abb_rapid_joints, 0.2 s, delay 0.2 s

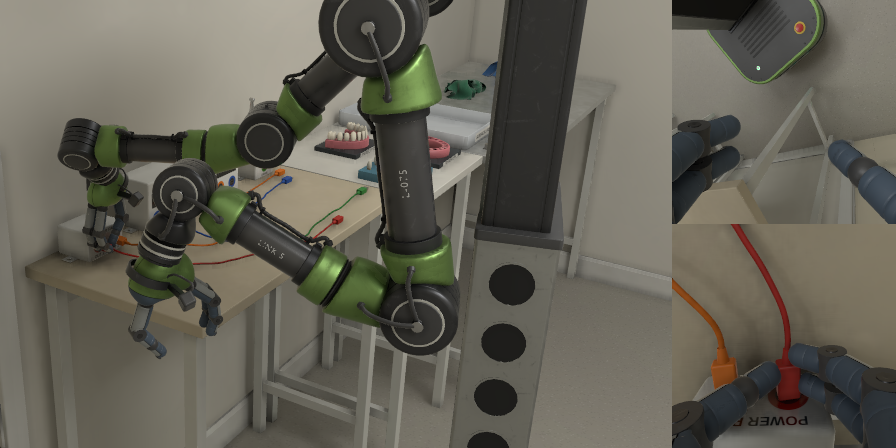R joints -7 35 54 -39 -100 -72, 659 -219 42, 4 -1 -100, 22 98 0, 7, tips 0 -11 144, 12 12 146, -12 16 147. L joints 3 -19 137 -10 -98 -140, 332 211 126, -15 -30 -94, 69 65 -32, 59, tips 0 39 145, 12 -37 147, -12 -37 147. Torso joints 706. Base. Camera -81 1243 769, 18 -91 -39, -98 -21 5
T_ROB_R: MoveAbsJ [-7.2,34.9,53.7,-38.9,-99.6,-72.2], vmax, fine, tool0;
T_ROB_R: g_MoveTo 7.2;
T_ROB_R: Set_thumb [0.0,-10.5,143.8];
T_ROB_R: Set_index [11.5,11.6,146.0];
T_ROB_R: Set_middle [-11.5,16.0,147.1];
T_ROB_L: MoveAbsJ [2.6,-18.8,137.1,-10.2,-98.0,-139.6], vmax, fine, tool0;
T_ROB_L: g_MoveTo 59.0;
T_ROB_L: Set_thumb [0.0,38.8,145.2];
T_ROB_L: Set_index [11.5,-37.3,146.8];
T_ROB_L: Set_middle [-11.5,-37.3,146.8];
Set_torso [706.0];
Set_base [0.0,0.0,0.0];

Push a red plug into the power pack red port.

T_ROB_R: MoveAbsJ [-7.1,35.1,53.4,-38.9,-99.6,-72.2], vmax, fine, tool0;
T_ROB_R: g_MoveTo 24.3;
T_ROB_R: Set_thumb [0.0,-22.6,145.3];
T_ROB_R: Set_index [11.5,21.5,146.4];
T_ROB_R: Set_middle [-11.5,20.7,146.7];
T_ROB_L: MoveAbsJ [-0.7,-16.2,139.7,-18.7,-103.7,-128.1], vmax, fine, tool0;
T_ROB_L: g_MoveTo 28.6;
T_ROB_L: Set_thumb [0.0,24.5,145.3];
T_ROB_L: Set_index [11.5,-23.1,146.9];
T_ROB_L: Set_middle [-11.5,-23.2,146.9];
Set_base [-0.2,0.1,0.0];
